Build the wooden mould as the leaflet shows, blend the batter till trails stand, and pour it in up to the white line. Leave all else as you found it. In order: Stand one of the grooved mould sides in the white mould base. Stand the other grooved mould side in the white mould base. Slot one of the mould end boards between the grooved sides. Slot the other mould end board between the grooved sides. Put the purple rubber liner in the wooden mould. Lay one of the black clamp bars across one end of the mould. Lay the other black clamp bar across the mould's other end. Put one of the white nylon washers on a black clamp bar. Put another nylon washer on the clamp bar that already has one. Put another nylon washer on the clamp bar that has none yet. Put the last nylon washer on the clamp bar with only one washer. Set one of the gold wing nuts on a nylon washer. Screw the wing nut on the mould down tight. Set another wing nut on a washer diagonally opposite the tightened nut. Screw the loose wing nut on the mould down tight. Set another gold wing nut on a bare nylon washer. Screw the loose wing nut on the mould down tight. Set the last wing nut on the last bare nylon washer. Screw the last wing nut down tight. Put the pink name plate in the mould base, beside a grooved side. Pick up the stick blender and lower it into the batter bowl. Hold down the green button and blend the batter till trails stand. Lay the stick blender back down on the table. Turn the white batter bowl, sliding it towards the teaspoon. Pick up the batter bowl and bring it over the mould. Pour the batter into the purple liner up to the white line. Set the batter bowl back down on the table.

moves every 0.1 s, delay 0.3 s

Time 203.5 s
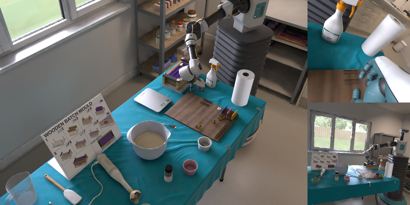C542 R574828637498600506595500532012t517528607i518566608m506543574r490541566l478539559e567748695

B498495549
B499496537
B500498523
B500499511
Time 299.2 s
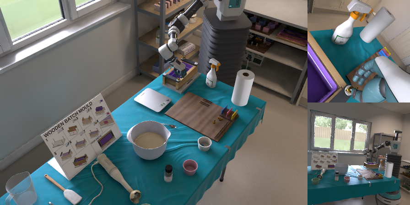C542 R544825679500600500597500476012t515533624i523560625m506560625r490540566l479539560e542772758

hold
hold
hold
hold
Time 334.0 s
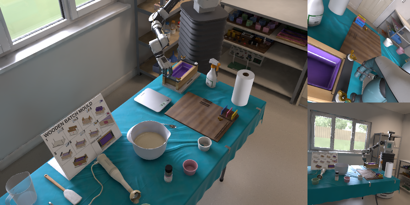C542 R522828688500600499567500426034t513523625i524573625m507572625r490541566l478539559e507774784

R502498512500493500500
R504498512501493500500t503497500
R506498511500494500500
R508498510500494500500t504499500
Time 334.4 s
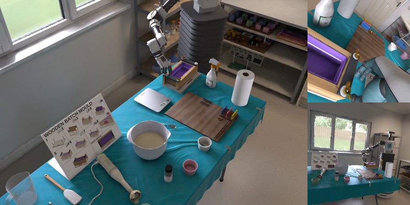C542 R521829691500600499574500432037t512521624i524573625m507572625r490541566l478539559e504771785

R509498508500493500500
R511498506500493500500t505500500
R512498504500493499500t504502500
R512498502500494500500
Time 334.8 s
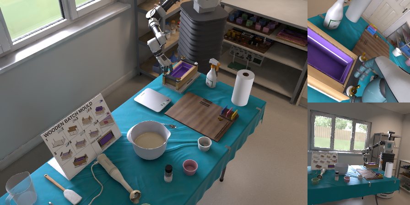C542 R523829695500600500579500439039t513518624i524573625m507572625r490541566l478539559e502770787

R512498500500494500500t504504500
R511499498500493500500t503505500
R509498496500493500500t502506500
R508499494500493500500t501507500
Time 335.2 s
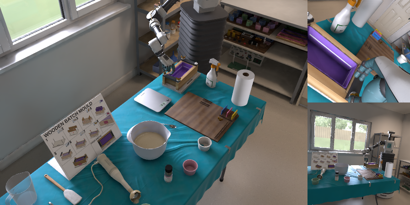C542 R526829696500600500585500447040t515517624i524573625m507572625r490541566l478539559e503771787

R506498493500494500500t500507500
R504499492500494500500t499506500
R501498492500493500500t498505499
R499498492500493500500t497504499
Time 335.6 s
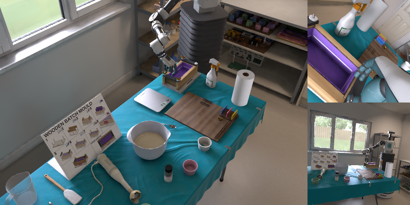C542 R530829695500600500589500455038t518520625i524573625m507572625r490541566l478539559e508774783

R497498493500493501500t496502499
R495499494500493501500t495500500
R494499496500493500500t495498500
R492499498500494500500t495497500
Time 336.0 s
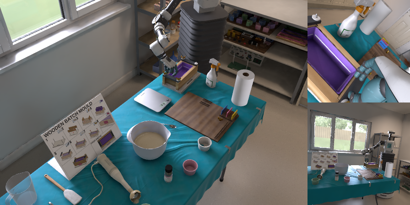C542 R530829692501600500593499463032t519525624i524573625m507572625r490541566l478539559e513775777

R491498501500494500500t496496500
R491498504500493500500t497495500
R492498506500493500500t498494501
R492498507500493500500t499494501
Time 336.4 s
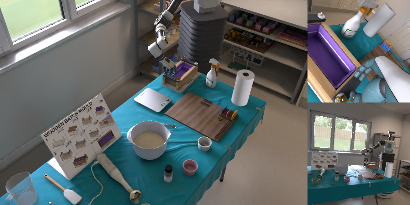C542 R527829690500600500596500471031t515526624i524573625m507572625r490541566l478539559e517774772

R494498509500493500500t500494501
R495499511500493500500t501494501
R498499513500493500500t502495500
R499498513500494500500t503496500
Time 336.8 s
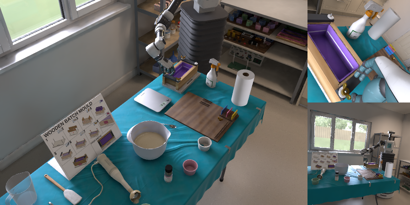C542 R524829691501600500598499481034t512523624i524573625m507572625r490541566l478539559e518772770

R501498513500494500500t504498500
R503498512500494500500t505499500
R506498511500493500500
R507498510500493500500t505501500
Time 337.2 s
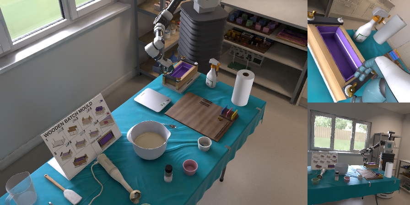C542 R523829695501600500599499490038t512519624i524573625m507572625r490541566l478539559e516772771

R509498509500493500500
R510498507500494500500t504504500
R511498505500494500500
R511498503500494500500t503506500
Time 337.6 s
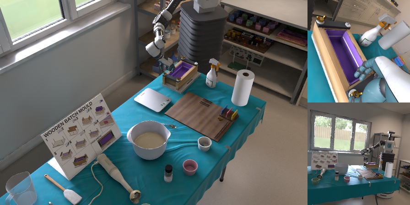C542 R524829699500600500600500499040t514517624i524573625m507572625r490541566l478539559e515773773

R511498500500493500500t502507500
R510498497500493500500t501507500
R508498496500493500500t499507500
R507498494499493500500t498506500
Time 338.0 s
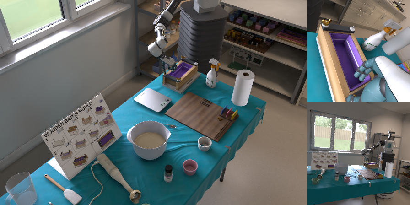C542 R528829700500600500600500507040t518517625i524573625m507572625r490541566l478539559e516774773

R505498493499493500500t497505499
R503498492499493500500t496503499
R500498492500494500500t495501499
R497498493500494501500t494499500
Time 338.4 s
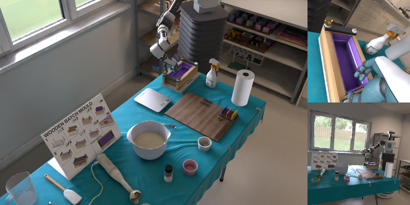C542 R530829699501600500599499517034t519523625i524573625m507572625r490541566l478539559e521775769

R498498495500495501500t494497500
R500498499t495498500i500499500m500499500
R501496501t498502501i500488500m500489500
R501492502t501502501
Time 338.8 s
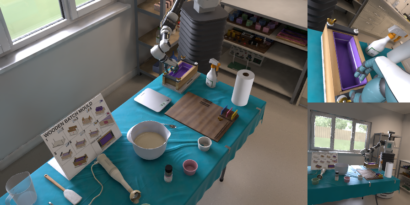C542 R530829696500600500597500525030t517528624i524573625m507572625r490541566l478539559e527772762

R497488502t502503501i500495500m500495500
R492488504t501504500i500497500m500497500
R485490505t501504498i500497499m500498499
R479494506t501512496i499492498m499493498r500500498l501500498
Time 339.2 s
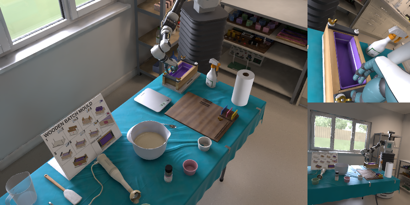C542 R530828695500600500596500527019t514529625i524562625m507563625r490541566l478539559e528771761

R479496506t500505499i499498499m500498499r500499500l501500500
R483498505t500509498i499497499m500496499r500500498l500501498
R490498504t501512496i499495498m500495498r500500497l500500497
R496498503t500497501i501501501m500500501r500500501l500500501
